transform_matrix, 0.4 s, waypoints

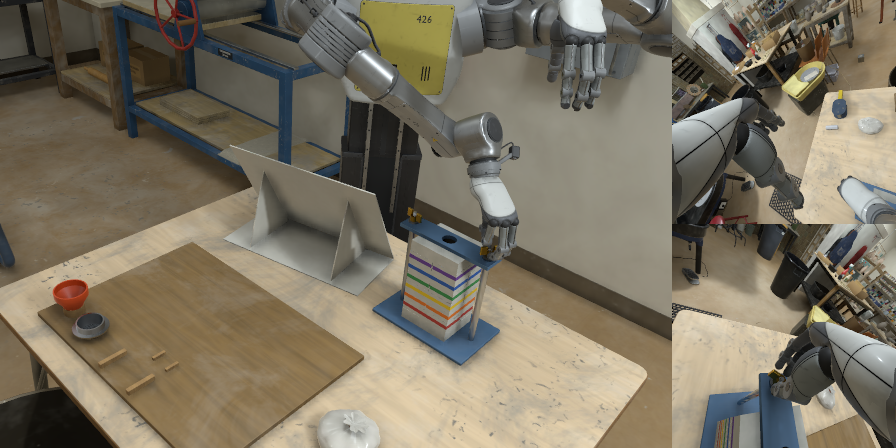R 558 168 257, 0 0 -100, 97 25 0, 19, tips 15 30 135, 25 67 135, 6 64 135, -11 47 61. L 621 196 620, 0 0 -100, -100 0 0, 104, tips 9 10 133, 25 -112 135, 6 -113 135, -11 -113 131. Base. Camera 1613 -205 953, -85 4 -52, 2 100 6
right matrix: -0.255 0.967 0.001 0.558 0.967 0.255 -0.003 0.168 -0.003 0.000 -1.000 0.257; gripper: 0.019; thumb: 0.015 0.030 0.135; index: 0.025 0.067 0.135; middle: 0.006 0.064 0.135; ring: -0.011 0.047 0.061
left matrix: 0.000 -1.000 -0.002 0.621 -1.000 0.000 -0.001 0.196 0.001 0.002 -1.000 0.620; gripper: 0.104; thumb: 0.009 0.010 0.133; index: 0.025 -0.112 0.135; middle: 0.006 -0.113 0.135; ring: -0.011 -0.113 0.131
base: 0.000 0.000 0.000

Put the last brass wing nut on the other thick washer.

right matrix: -0.253 0.968 0.002 0.563 0.968 0.253 -0.002 0.170 -0.003 0.002 -1.000 0.259; gripper: 0.048; thumb: 0.014 0.017 0.133; index: 0.025 0.082 0.135; middle: 0.006 0.080 0.135; ring: -0.011 0.044 0.070
left matrix: 0.000 -1.000 -0.002 0.621 -1.000 0.000 -0.001 0.195 0.001 0.002 -1.000 0.620
base: 0.000 0.000 -0.001
